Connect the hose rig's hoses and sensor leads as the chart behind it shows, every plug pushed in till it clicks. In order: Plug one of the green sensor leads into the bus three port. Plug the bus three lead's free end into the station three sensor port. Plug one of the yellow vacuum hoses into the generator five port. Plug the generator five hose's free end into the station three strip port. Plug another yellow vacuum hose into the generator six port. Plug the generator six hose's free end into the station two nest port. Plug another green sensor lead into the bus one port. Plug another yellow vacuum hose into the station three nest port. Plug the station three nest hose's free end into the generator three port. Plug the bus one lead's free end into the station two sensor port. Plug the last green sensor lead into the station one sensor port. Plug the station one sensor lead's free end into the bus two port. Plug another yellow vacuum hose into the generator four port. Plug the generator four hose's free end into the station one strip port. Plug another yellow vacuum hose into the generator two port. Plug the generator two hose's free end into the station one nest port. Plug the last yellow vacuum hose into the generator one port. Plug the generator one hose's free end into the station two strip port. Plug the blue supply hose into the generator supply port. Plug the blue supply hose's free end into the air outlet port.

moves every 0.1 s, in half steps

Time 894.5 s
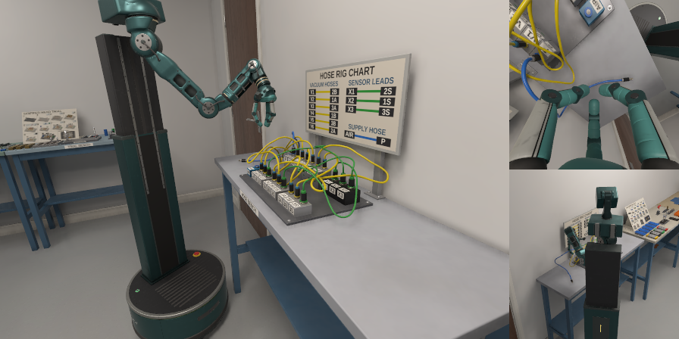C518 R508541541493600498436497577018t500483653i515509653m485509653e448519546

R454564566494502509500
R458572561497502511500
R462576557502504515500
R468576551506508517500
R471574544510510520500
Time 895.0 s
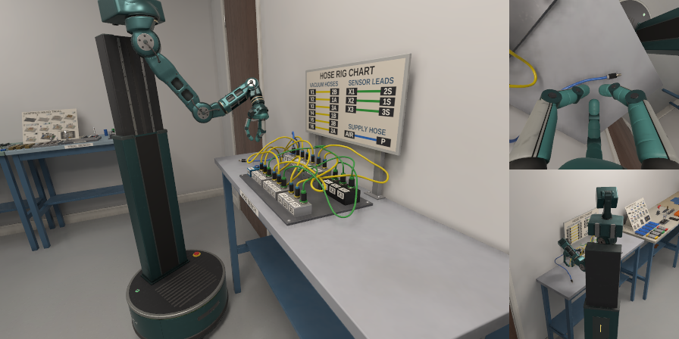C518 R497560556480598499440489579018t500483653i515509653m485509653e439525552

R479566534509514525500
R488554522506516529500
R496536509502518529500
R501524502496518528500
R504514500495516526500
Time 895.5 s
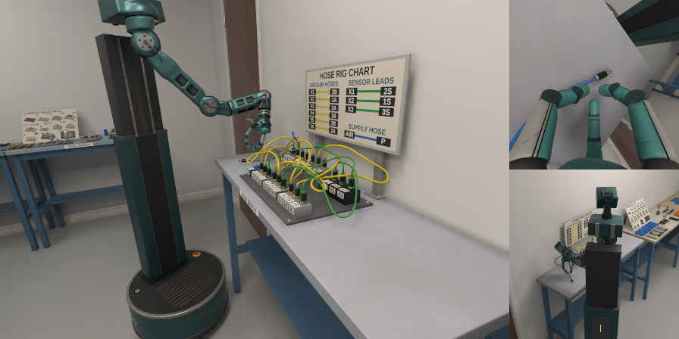C518 R494571561456590505458474587018t500483653i515509653m485509653e447518554

R503508501496514524500
R502508499496512519500
R501508497497510514500
R500506500498506508500
R500502500
